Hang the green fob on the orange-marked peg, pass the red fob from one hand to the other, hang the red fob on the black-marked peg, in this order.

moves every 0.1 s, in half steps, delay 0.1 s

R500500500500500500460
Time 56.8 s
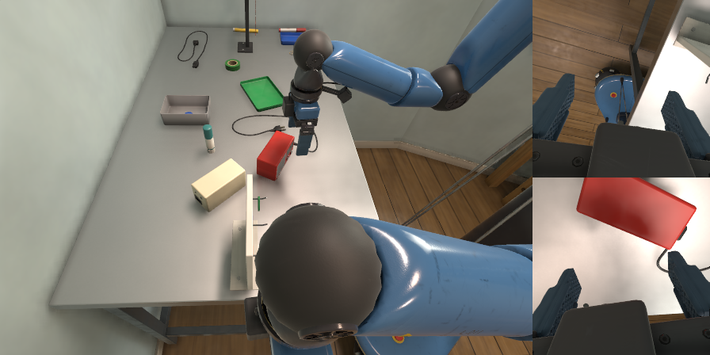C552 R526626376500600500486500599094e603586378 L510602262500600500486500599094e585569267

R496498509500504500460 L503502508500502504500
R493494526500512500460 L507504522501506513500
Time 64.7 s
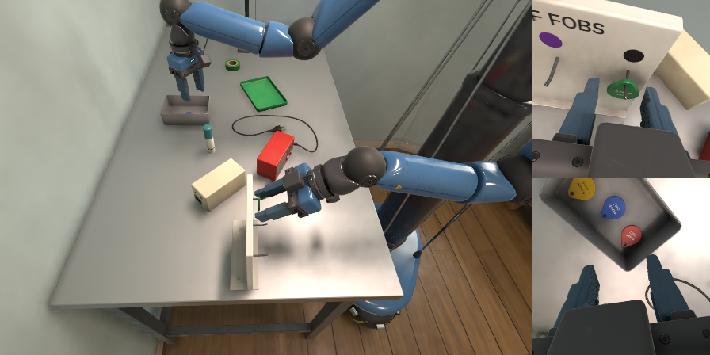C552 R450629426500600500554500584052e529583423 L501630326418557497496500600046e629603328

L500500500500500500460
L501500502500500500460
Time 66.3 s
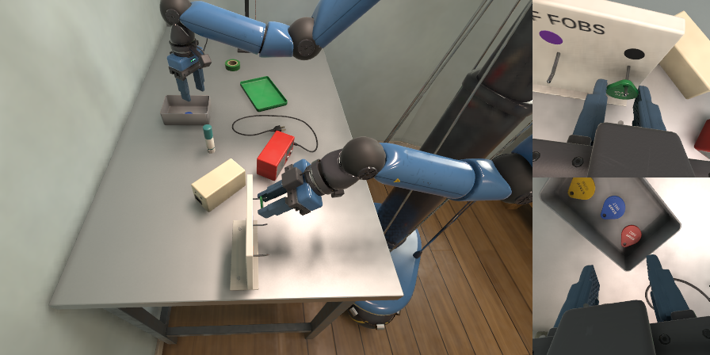C552 R450629426500600500554500584052e529583423 L504629326430571498496498600030e623602328

L516494499502500477500
L516492499501498483500
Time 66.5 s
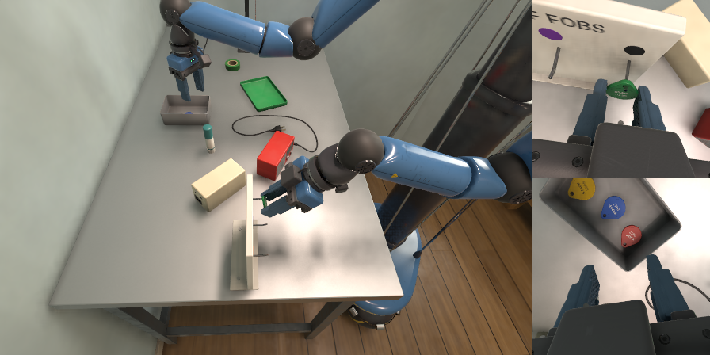C552 R450629426500600500554500584052e528583423 L506629327437578499497498600030e620601328

L519492500501500490500
L521490499
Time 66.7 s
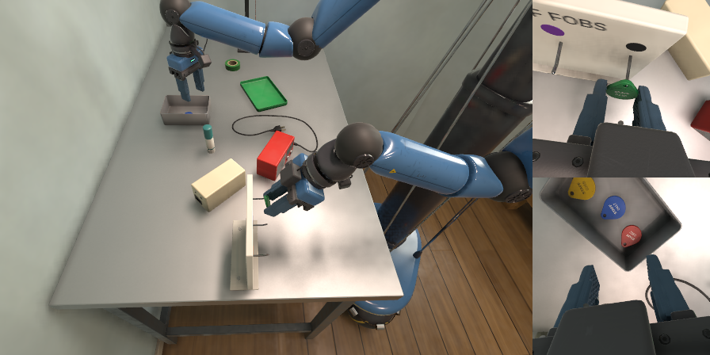C552 R450629426500600500554500584052e528583423 L507628327442581499496498600030e619601328

L521490492
L516492476
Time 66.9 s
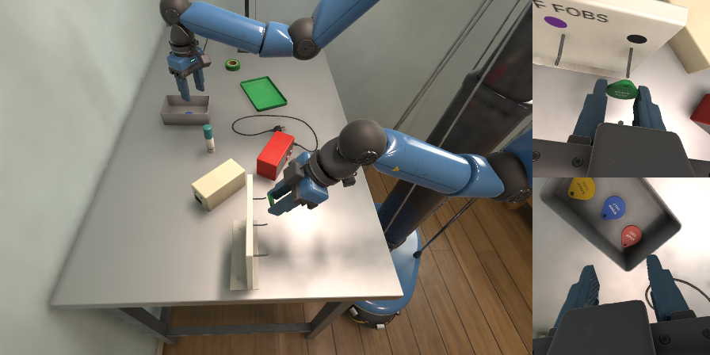C552 R450629426500600500554500584052e528583423 L510627326442582500497498600030e621602328

L508496457
L504498434
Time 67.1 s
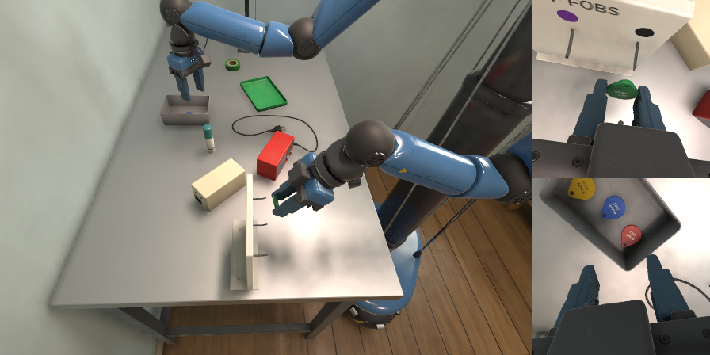C552 R450629426500600500554500584052e529583423 L511626323442582500497498600030e622602327

L501500419
L503500414499498498500
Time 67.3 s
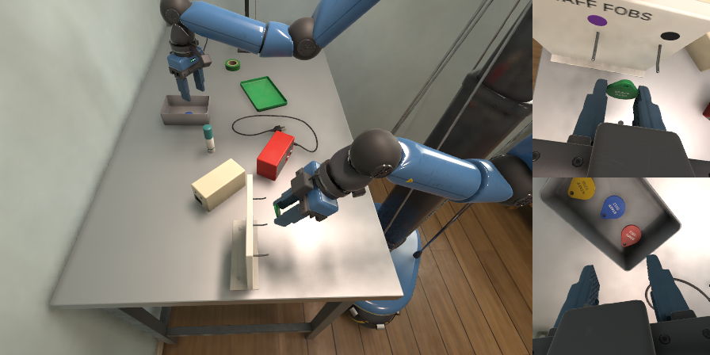C552 R450629426500600500554500584052e529583423 L512626315442582500497497600030e621602325

L505498417
L503498432
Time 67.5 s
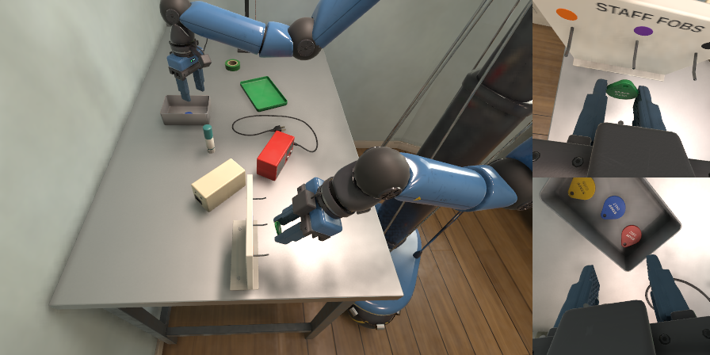C552 R450629426500600500554500584052e528583423 L512626305443582500496498600030e620601322

R501498502 L501500452
L493502474
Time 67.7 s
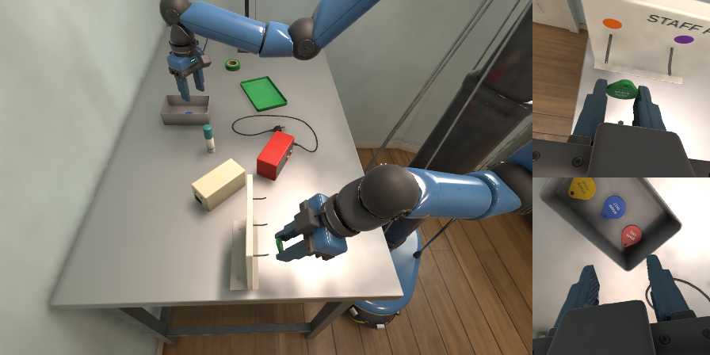C552 R450629426500600500554500584052e528583423 L512626298443582500496498600030e619601321

L486506490
R500500500 L489504497
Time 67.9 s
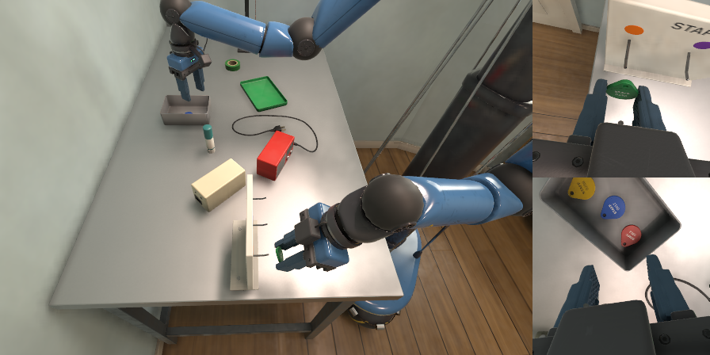C552 R450629426500600500554500584052e529583423 L511627296443582500496498600030e617600320

hold
hold
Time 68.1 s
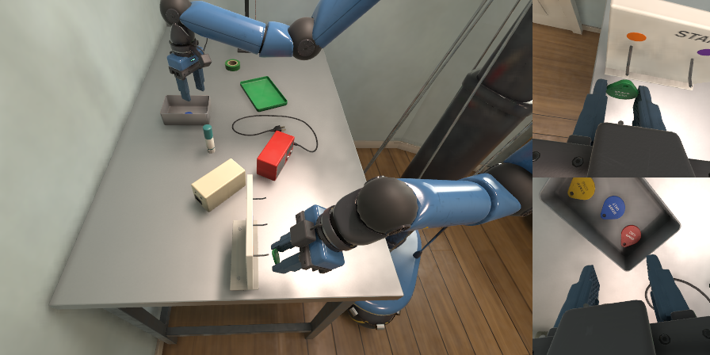C552 R450629426500600500554500584052e529583423 L510627296443582499496498600030e617600320

hold
hold
